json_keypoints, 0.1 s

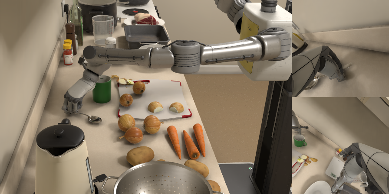R 582 -176 361, 0 0 -100, 100 0 0, 104, tips 9 -10 133, 25 112 135, 7 113 135, -11 113 131. L 871 268 4, 16 -12 -98, -61 -79 0, 0, tips 18 -42 122, 19 -62 123, 7 -47 71, -11 -45 63. Camera 700 1596 754, -8 -89 -46, -100 7 3
{"right": {"points": [582.5, -175.8, 481.2, 520.3, -175.8, 361.4, 644.0, -175.8, 361.1], "thumb": [8.8, -10.0, 133.1], "index": [24.9, 112.2, 134.9], "middle": [6.5, 112.7, 135.3], "ring": [-11.4, 113.1, 131.3]}, "left": {"points": [851.7, 283.2, 121.8, 864.7, 260.5, 4.3, 876.9, 276.4, 4.3], "thumb": [18.2, -41.5, 122.0], "index": [19.5, -61.5, 123.2], "middle": [6.7, -47.4, 70.7], "ring": [-11.2, -44.8, 62.8]}}

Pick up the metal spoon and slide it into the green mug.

{"right": {"points": [582.4, -175.5, 481.3, 520.4, -175.6, 361.4, 644.1, -175.5, 361.2]}, "left": {"points": [846.1, 282.0, 121.3, 849.1, 266.3, 1.9, 862.0, 281.6, 1.9], "thumb": [18.0, -45.1, 120.7], "index": [19.3, -59.1, 121.6], "middle": [6.7, -47.3, 70.6]}}
